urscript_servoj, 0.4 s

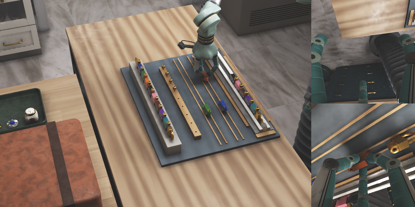R joints 86 77 -99 107 -123 93 -5, 402 -456 926, 0 0 -100, -99 -13 0, 17, tips 0 -17 147, 14 8 147, -15 8 147. L joints 112 30 -92 87 -115 124 -74, 520 152 1175, 0 0 -100, 0 -100 0, 142, tips 0 82 147, 71 -41 147, -71 -41 147. Torso joints 410. Base. Camera 1487 592 2136, -46 -57 -67, -77 64 -2
servoj([1.5083, 1.3512, -1.7292, 1.8753, -2.1402, 1.6296, -0.0797]) # right
rq_move(225) # right
set_thumb([0.000, -0.017, 0.147]) # right
set_index([0.014, 0.008, 0.147]) # right
set_middle([-0.015, 0.008, 0.147]) # right
servoj([1.9524, 0.5201, -1.6045, 1.5227, -1.9998, 2.1606, -1.2987]) # left
rq_move(0) # left
set_thumb([0.000, 0.082, 0.147]) # left
set_index([0.071, -0.041, 0.147]) # left
set_middle([-0.071, -0.041, 0.147]) # left
set_torso([0.410])
set_base([0.000, 0.000, 0.0000])

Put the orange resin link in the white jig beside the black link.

rq_move(255) # right
set_thumb([0.000, -0.011, 0.145]) # right
set_index([0.008, 0.004, 0.144]) # right
set_middle([-0.007, 0.005, 0.144]) # right
set_base([0.000, 0.000, -0.0002])
